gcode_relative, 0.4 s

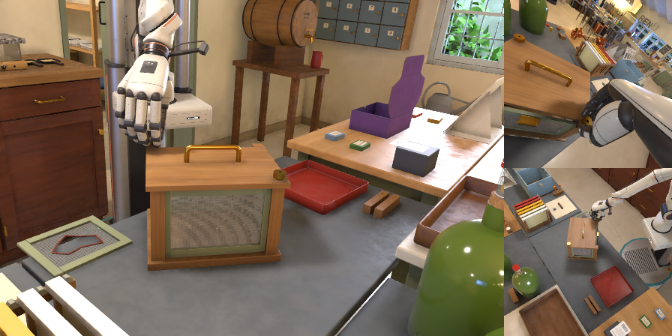R 584 -154 946, 0 1 -100, 82 -57 -1, 18, tips 22 49 176, 30 87 177, 6 88 177, -18 84 173, -39 88 155. Base. Camera 1534 -450 1282, -79 48 -38, 49 87 8

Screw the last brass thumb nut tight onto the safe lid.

G91 G1 X1.4 Y-0.2 Z0.0 A-0.3 B0.4 C-29.3 S2.7
